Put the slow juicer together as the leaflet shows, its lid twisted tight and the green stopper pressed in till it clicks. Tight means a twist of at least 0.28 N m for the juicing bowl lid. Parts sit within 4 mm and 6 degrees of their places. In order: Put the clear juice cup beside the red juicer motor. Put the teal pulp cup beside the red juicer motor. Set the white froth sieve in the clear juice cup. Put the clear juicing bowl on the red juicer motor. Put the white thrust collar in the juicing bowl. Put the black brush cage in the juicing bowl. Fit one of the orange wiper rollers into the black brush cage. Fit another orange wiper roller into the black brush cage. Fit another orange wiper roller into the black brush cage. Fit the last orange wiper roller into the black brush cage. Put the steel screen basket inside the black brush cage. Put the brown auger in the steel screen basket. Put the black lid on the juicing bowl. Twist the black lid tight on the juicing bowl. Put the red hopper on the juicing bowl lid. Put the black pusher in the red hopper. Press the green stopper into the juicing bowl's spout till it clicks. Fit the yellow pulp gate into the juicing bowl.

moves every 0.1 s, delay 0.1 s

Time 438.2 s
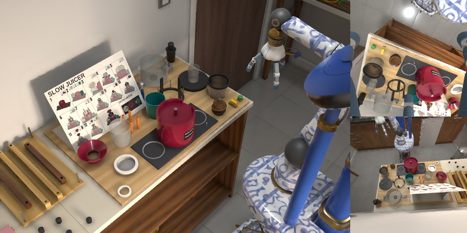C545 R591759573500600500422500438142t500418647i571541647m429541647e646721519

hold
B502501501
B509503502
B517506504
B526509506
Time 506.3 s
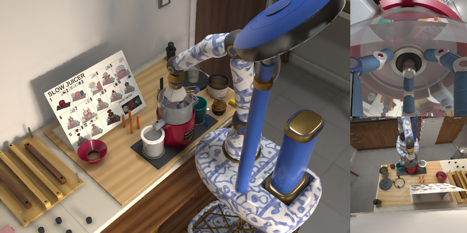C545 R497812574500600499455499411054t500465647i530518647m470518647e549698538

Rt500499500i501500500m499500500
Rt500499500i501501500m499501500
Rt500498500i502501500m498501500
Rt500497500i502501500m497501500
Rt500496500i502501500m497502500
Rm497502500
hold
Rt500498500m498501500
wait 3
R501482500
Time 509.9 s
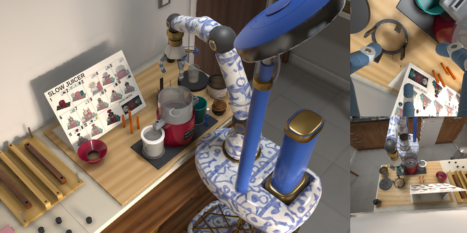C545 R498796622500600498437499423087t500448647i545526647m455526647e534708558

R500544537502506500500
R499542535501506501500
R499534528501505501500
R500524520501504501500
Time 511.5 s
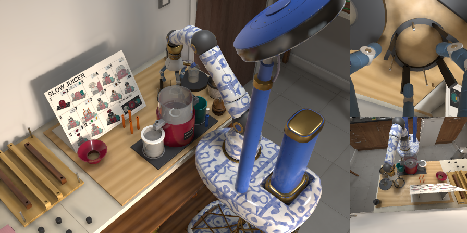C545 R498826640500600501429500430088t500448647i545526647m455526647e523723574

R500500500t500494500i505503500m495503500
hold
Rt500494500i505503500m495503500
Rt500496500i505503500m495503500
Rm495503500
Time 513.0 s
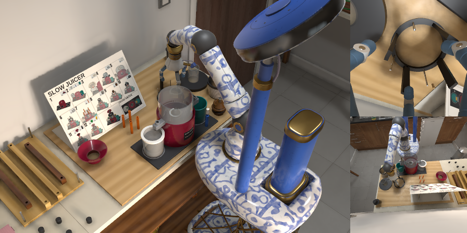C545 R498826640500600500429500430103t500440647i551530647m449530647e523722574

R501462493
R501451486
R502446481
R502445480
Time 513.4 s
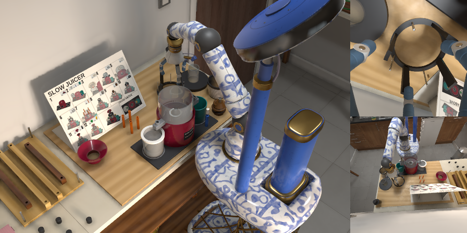C545 R498809637500600501429501430103t500440647i551529647m449529647e529714565

R502445480
R502445480
R502445479
R502446479
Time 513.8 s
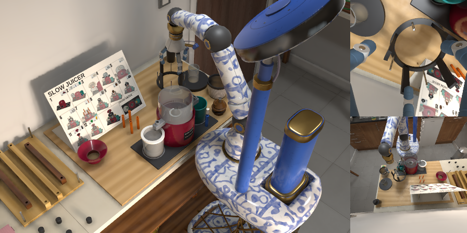C545 R499786628500600501428501430103t500440647i551529647m449529647e537706555

R502447476
R502450471
R504458463
R504468455
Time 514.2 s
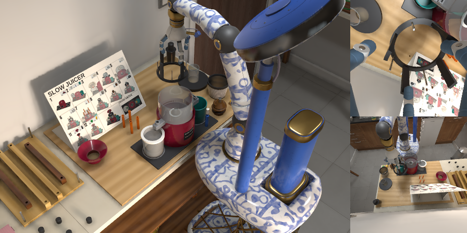C545 R500764617500600501428501430103t500440647i551529647m449529647e545700546

R505480448
R505489443
R506496442
R505500446
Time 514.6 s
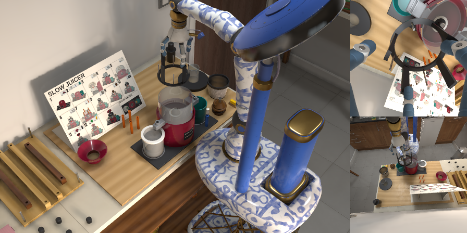C545 R501757595500600502428501430103t500440647i551529647m449529647e559697534

R504503457
R503506470
R501505485
R500502495
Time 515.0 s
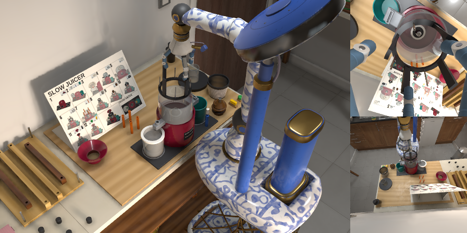C545 R503759579500600501428501430103t500440647i551529647m449529647e568696529

hold
hold
R500506500
R499513501501500499500
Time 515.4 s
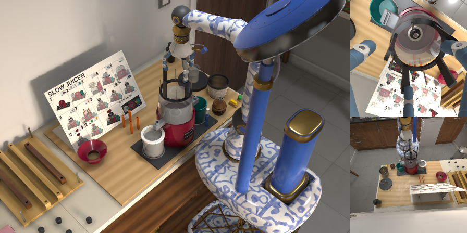C545 R503759578500600501428501430103t500440647i551529647m449529647e567696529

R499516501501500498500
R500515501501500498500
R501514500
R500514500
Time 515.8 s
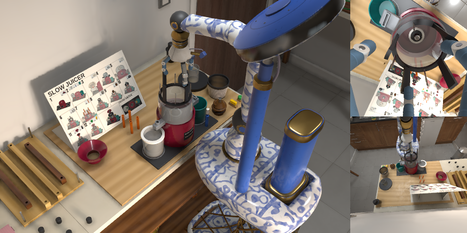C545 R503766579503600502428503430103t500440647i551529647m449529647e566696530

R500517500
R500522501
R501525500
R500525500
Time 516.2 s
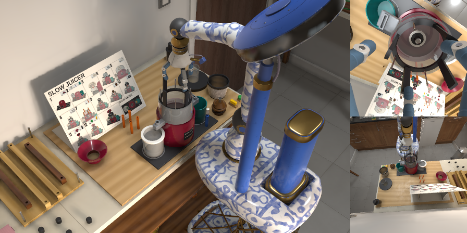C545 R503774579503600502428503430103t500440647i551529647m449529647e565696530

R500524500
R500524500
R500524500
R500523500
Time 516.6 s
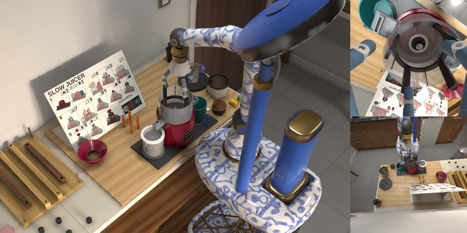C545 R503785579503600502428503430103t500440647i551529647m449529647e562696531

R500518500
R501512500
R501507500
R500502500
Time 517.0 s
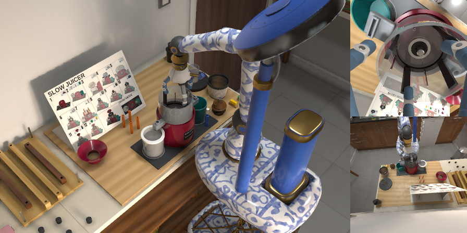C545 R503792579503600502428503430103t500440647i551529647m449529647e560696532

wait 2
Rt500505500i496498500m503498500
Rt500504500i495498500m505497500
Rt500507500i490495500m510495500
Rt500508500i489494500m511494500
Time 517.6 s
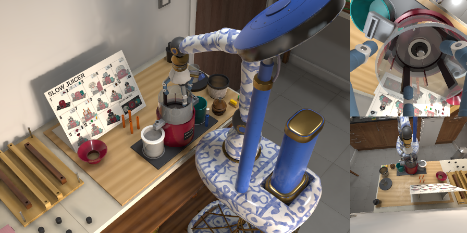C545 R503792579502600502428503430095t500444647i548528647m452527647e560696532

Rt500508500i490494500m510495500
Rt500498500i505503500m495503500
hold
Rt500496500
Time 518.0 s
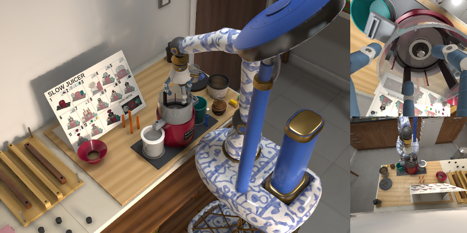C545 R503792579502600502428503430084t500447647i542524647m458525647e560696532

hold
Rt500499500
Rt500501500
R500495500t500506500i495497500m505497500
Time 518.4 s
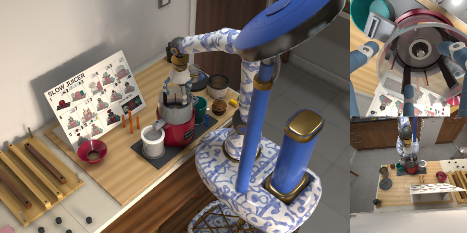C545 R503792579502600502429503430094t500445647i547528647m453527647e560696532

R500486500t500512500i490494500m510494500
R498475501t500511500i490494500m510494500
R495467501t500497500i490494500m510494500
R486469504i490494500m510494500
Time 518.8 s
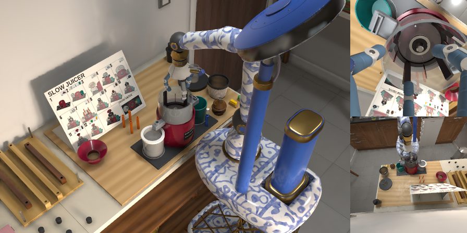C545 R501781579502600502428503430072t500451647i536521647m464521647e562696531

R474478507i490494500m510494500
R463492509i489494500m511494500
R456504510i489494500m511494500
R453512511499500501500t500502499i499499499m501499499
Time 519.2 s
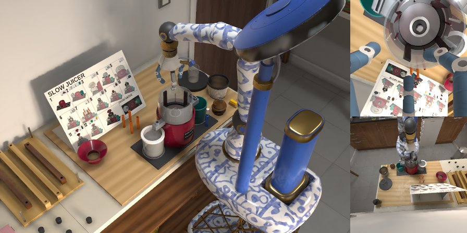C545 R488778583503600502428503430058t500446647i525514647m475514647e551698536

R452518512t500508499i496497498m504497498e454512514
R453524512t500504500i496498500m504498500
R455531511t500507501i497499501m503499501
R461537510500500502500t500510500i497499501m503499501
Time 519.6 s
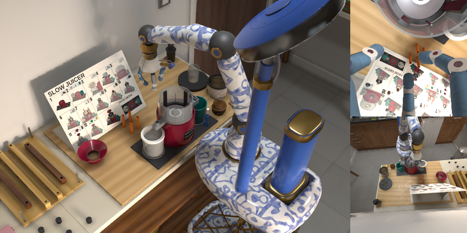C545 R468787588503600501428503430048t500452647i521512646m479512646e531704543

R465541509t500512500i498499500m502499500
R468544508t500512500
R469545508t500512500
R470546508500500502500t500512500
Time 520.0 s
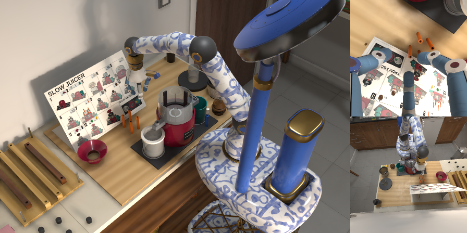C545 R454805592502600500429502430036t500468647i519512647m481511647e516714549

R471545508t500501499i497498499m502498499
R475539506t500503498i493496497m507496497
R481530505t500505500i501500500m500500501
R490518503t500504500i499499500m501499500
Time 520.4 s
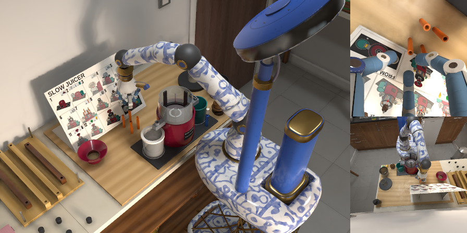C545 R444821595501600500429501430025t500474646i516509645m484509645e506726554

R496507501t500505499i496497498m504498498
Rt500502500i502501501m498501500
R500500500t500501500i499500500m501500500
Rt500499501i505503502m496503502
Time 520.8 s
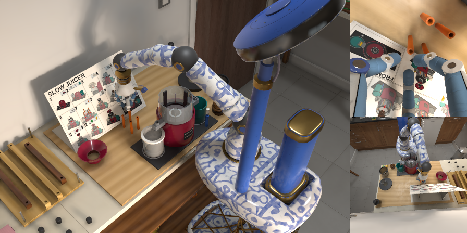C545 R443823595500600501429501430023t500478646i516509645m484509645e505727555

R501503499t500500501i503502501
R501509497499500501500
R501515496
R501518498m499500500
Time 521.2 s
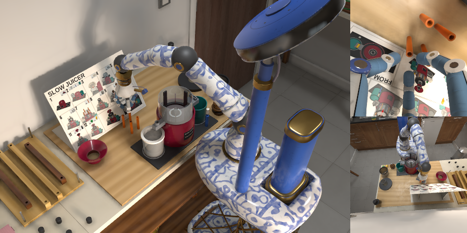C545 R443827594500600500429499430027t500478647i519511646m482511647e504728555

R501515499
hold
hold
hold
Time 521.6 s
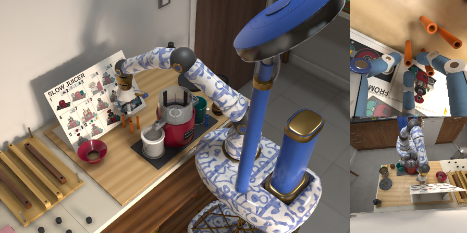C545 R443831594500600500429499430028t500478647i519511646m481511646e503729556

hold
Rt500505501i496498501
hold
Rt500506500
Rt500505499i495497499
hold
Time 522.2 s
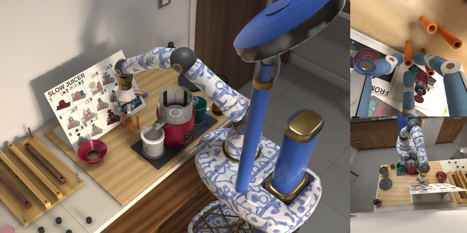C545 R443831594499600500429499430021t500484647i515509647m481511646e504729556

hold
Ri497498500
Rt500502499i496497499
Rt500503499i496496499
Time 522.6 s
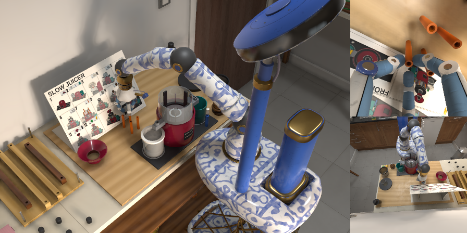C545 R443831594500600500429499430018t500486647i513508647m481511646e504729556

Ri496496498
Rt500504499i496496498
Ri497495497
R500498500
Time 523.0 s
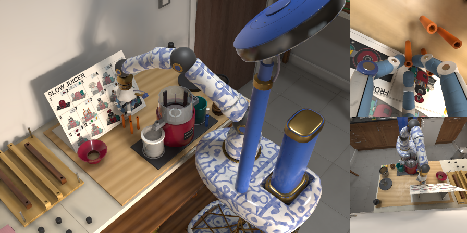C545 R443831594500600500429499430017t500486647i511507647m481511646e504729556

R500490500
R500479500
R504465498e510485491
R509455496500498500500
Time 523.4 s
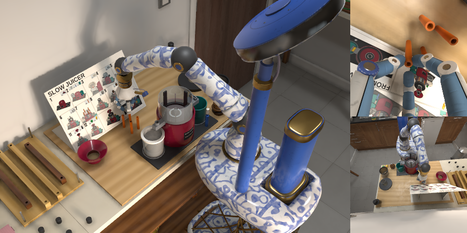C545 R443825594499600500428499430017t500486647i512507647m481511646e506725554

R517451491500496500500
R524451489500495500500
R528451487500494500500
R529451486499494499500
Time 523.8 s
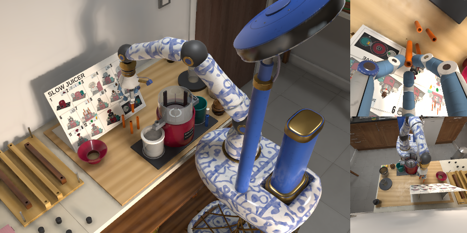C545 R451804590498600500432499426017t500486647i512507647m481511646e519713548

R528452486499494499500
R528453486500494499500
R528452486500493499500
R529452486499494499500
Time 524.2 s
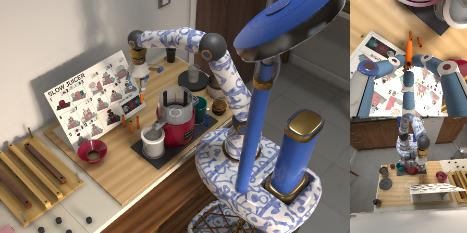C545 R463784584499600500439499420017t500486647i512507647m481511646e534703542

R531457485499494499500
R532464485500494499500
R529477486500495499500
R524492488499496499500
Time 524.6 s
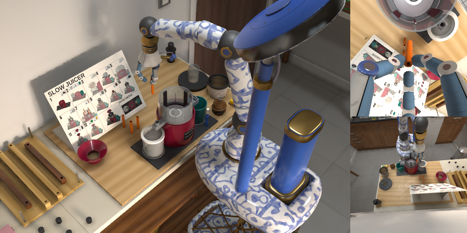C545 R475767577499600500446499416017t500486647i512507647m481511646e548698536

R516509492
R509521496
R503526499
R500524500
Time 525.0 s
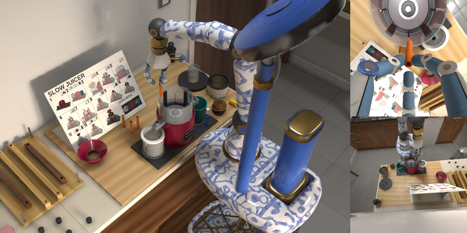C545 R481772574499600499449499414017t500486647i512507647m481511646e551697535

R500515500
hold
hold
hold
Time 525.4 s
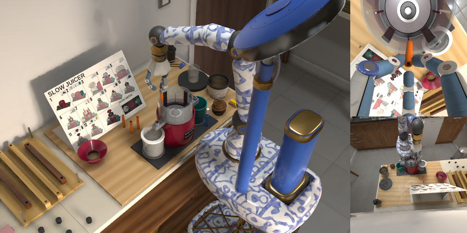C545 R481777574499600499449499414017t500486647i512507647m481511646e551698535

R497502499503500501500
R495505499505500502500
R497508499
R499510499
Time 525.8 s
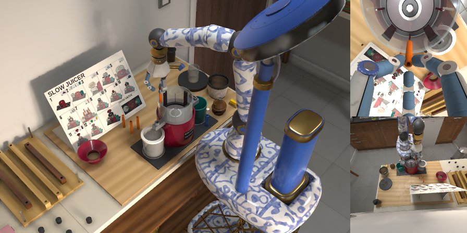C545 R480779574498600503449502414017t500486647i512507647m481511646e551697535

R500512500
R500511500
R500506500
hold
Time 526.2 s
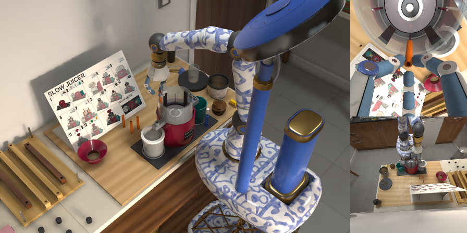C545 R480784574498600503449502414017t500486647i512507647m481511646e550698535

hold
R501509500
R501517500
R500521500
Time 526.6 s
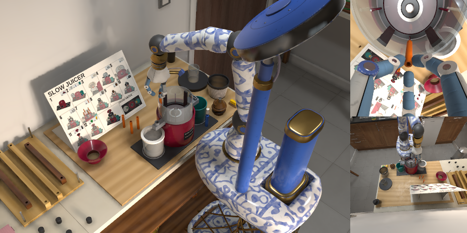C545 R480787574498600503449502414017t500486647i512507647m481511646e549698535

R501520500
R501515500
R500510500
R500505500
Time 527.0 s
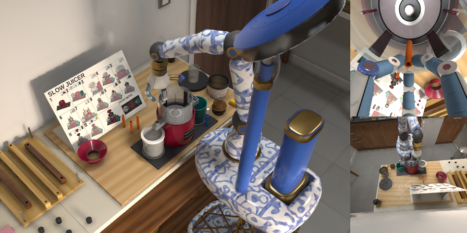C545 R480794574498600503449502414017t500486647i512507647m481511646e547698536

hold
hold
hold
Rt500496499i503502500
Ri504502500
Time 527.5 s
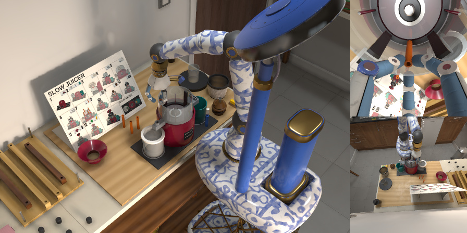C545 R480794574498600503449502414017t500486647i512507647m481511646e547698536

Rt500496499
Rt500494500i501501500
Rt500496501i499500500
hold
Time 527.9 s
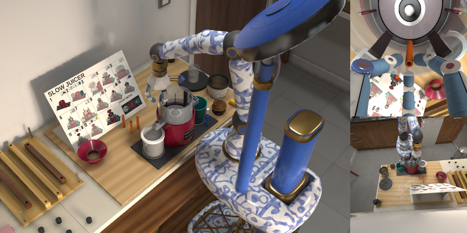C545 R480794574498600503449502414024t500480646i515509647m481511646e547698536

hold
Rt500502500
Ri501500500
hold
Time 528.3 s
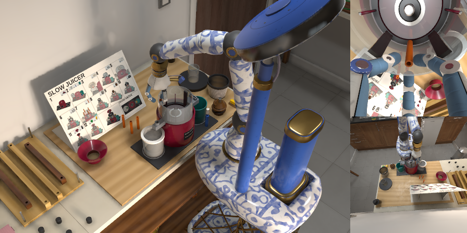C545 R480794574498600503449502414023t500479647i514508647m481511646e547698536

hold
hold
R500486500
R500475500
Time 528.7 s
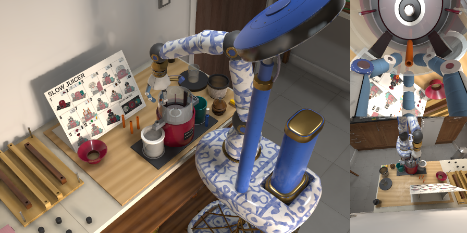C545 R480794574498600503449502414023t500480647i515508647m481511646e548698536

R500480500
hold
R499499501
hold
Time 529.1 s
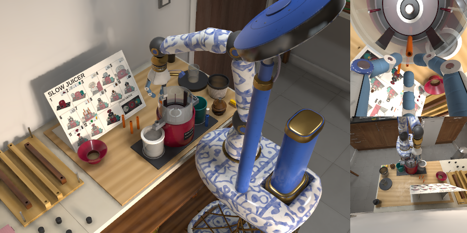C545 R480787574498600503449502414023t500480647i515508647m481511646e549698535

R500498500t500498500i504503500
R498492500
R494487501
R486492504500501499500
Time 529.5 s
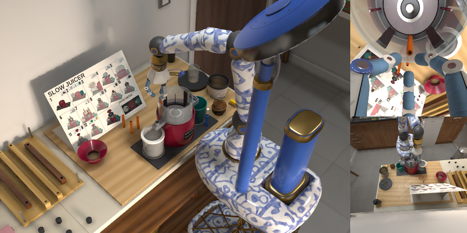C545 R480785574498600503449502414027t500479647i518511647m481511646e549698535

R476502506500502499500i501500500
R467518509499503500500
R463530510499505500500e458515511
R462538510499505500500
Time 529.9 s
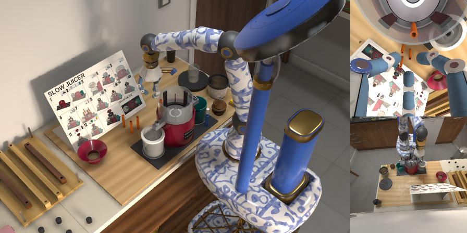C545 R469788577499600502446501416028t500478647i519511647m481511646e536702540

R462542509500505500500
R463543509500505501500
R463543509499504501500
R462543510499504500500
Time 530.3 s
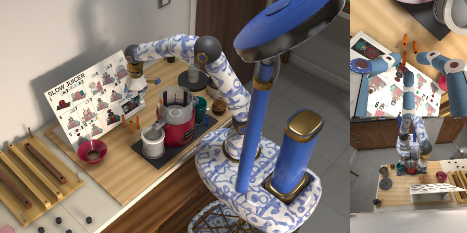C545 R453806581500600501440501420028t500478647i519511647m481511646e517713546

R464542510500505500500
R472533507500504501500
R481523504500502501500
R490511503500501501500
